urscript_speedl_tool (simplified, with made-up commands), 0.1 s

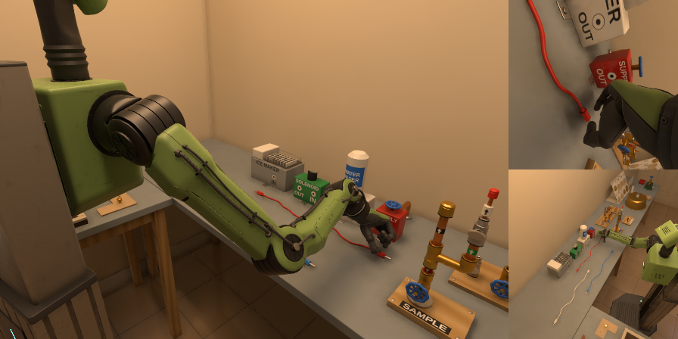R 369 545 669, 34 78 -52, 74 12 66, 14, tips 17 27 106, 17 68 108, 6 43 74, -10 40 66. Base. Camera 567, 0 40 92, 100 0 0

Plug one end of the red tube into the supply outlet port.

speedl(in_tool([0.037, 0.007, 0.039, -0.01, 0.07, -0.02]), a=5)
rq_move(218)
set_thumb([0.000, 0.000, 0.000])
set_index([0.000, 0.000, 0.000])
set_middle([0.000, 0.000, 0.000])
set_ring([0.000, 0.000, 0.000])
set_base([0.000, 0.000, 0.00])
